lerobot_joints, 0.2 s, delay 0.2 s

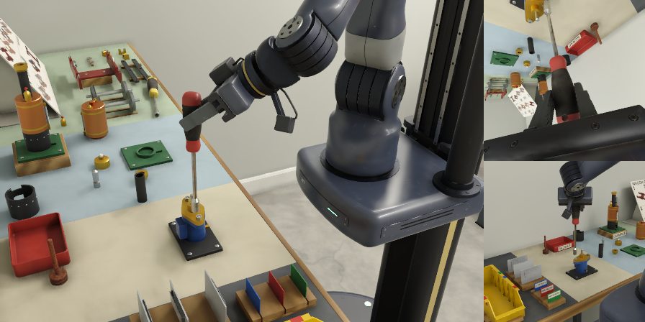R joints -31 6 117 -63 57 -72, 430 31 1138, 60 -51 -61, 64 77 -1, 33. Torso joints 563. Base. Camera 667 758 1519, -35 -78 -52, -91 40 0
{"j1.pos": -31.4, "j2.pos": 6.3, "j3.pos": 116.6, "j4.pos": -63.1, "j5.pos": 57.1, "j6.pos": -72.3, "grip.pos": 30, "t1.pos": 562.6, "forward.pos": 0.0, "left.pos": 0.0, "turn_left.pos": 0.0}

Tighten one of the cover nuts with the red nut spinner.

{"j1.pos": -32.1, "j2.pos": 7.7, "j3.pos": 116.5, "j4.pos": -62.7, "j5.pos": 57.9, "j6.pos": -72.4, "grip.pos": 0, "t1.pos": 562.6, "forward.pos": -0.1, "left.pos": 0.0, "turn_left.pos": 0.0}
